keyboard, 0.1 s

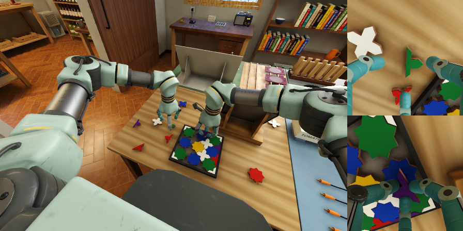R 158 546 388, 0 100 0, 98 0 19, 17, tips 0 -18 146, 13 8 146, -14 8 146. L -23 546 463, 1 100 0, 82 -1 58, 67, tips 0 42 146, 36 -20 146, -36 -21 147. Base. Head 23 47. Camera 600, 0 74 68, 100 0 0

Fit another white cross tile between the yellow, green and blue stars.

R> a6 f3 w7 x15 L> a15 f4 w7
